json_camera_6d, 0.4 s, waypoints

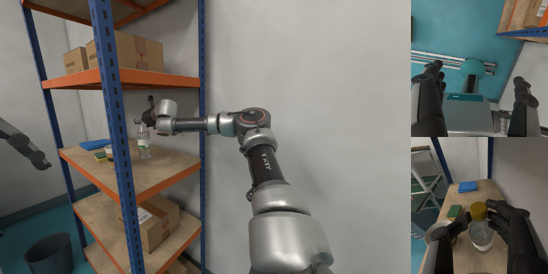R -314 -76 799, -69 13 72, 69 -19 70, 21, tips 0 -20 144, 23 20 147, 0 19 146, -23 23 146. L -327 60 216, 0 97 25, 52 -22 83, 126, tips 0 76 145, 23 -74 147, 0 -74 147, -23 -74 147. Base. Camera 1292, 0 -97 -25
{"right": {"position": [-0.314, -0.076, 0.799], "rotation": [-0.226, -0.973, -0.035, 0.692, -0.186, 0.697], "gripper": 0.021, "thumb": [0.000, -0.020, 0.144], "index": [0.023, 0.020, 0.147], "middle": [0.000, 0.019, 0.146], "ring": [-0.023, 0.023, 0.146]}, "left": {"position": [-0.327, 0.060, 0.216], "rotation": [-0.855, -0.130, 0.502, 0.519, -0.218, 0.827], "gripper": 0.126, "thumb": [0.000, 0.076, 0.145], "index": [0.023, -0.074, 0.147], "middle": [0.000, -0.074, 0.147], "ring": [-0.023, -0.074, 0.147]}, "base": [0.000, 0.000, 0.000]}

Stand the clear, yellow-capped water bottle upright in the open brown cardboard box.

{"right": {"position": [-0.244, -0.061, 0.733], "rotation": [-0.240, -0.970, -0.046, 0.638, -0.194, 0.746], "gripper": 0.007, "thumb": [0.000, -0.006, 0.139], "index": [0.023, 0.012, 0.144], "middle": [0.000, 0.011, 0.144], "ring": [-0.023, 0.017, 0.145]}, "left": {"position": [-0.327, 0.060, 0.215], "rotation": [-0.855, -0.132, 0.502, 0.518, -0.218, 0.827], "gripper": 0.126, "thumb": [0.000, 0.076, 0.145], "index": [0.023, -0.074, 0.147], "middle": [0.000, -0.074, 0.147], "ring": [-0.023, -0.074, 0.147]}, "base": [0.000, 0.000, 0.000]}
